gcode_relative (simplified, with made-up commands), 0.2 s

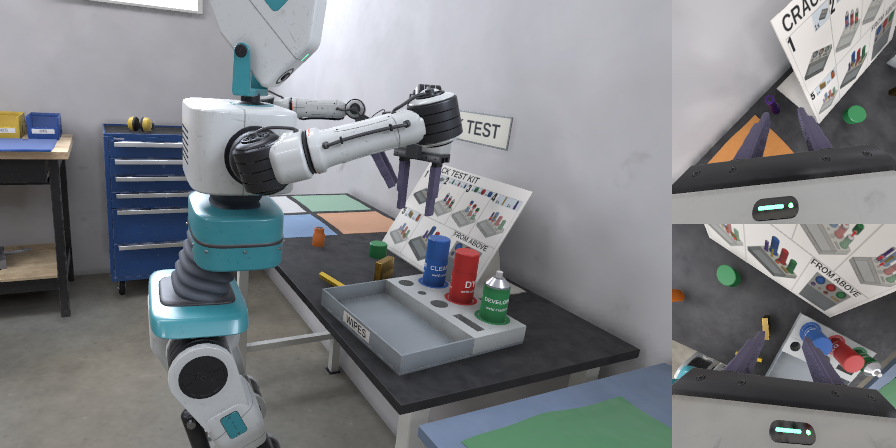R 467 -71 202, 0 -1 -100, 45 -89 1, 70. L 594 304 183, 44 -32 -84, -59 -81 0, 52. Base. Camera -149 -1114 489, 35 89 -28, 94 -35 8

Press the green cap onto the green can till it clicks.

T1 G91 G1 X0.5 Y39.0 Z-5.3
T2 G91 G1 X22.0 Y13.2 Z-15.6 A-0.9 B-0.9 C2.4 S51.8
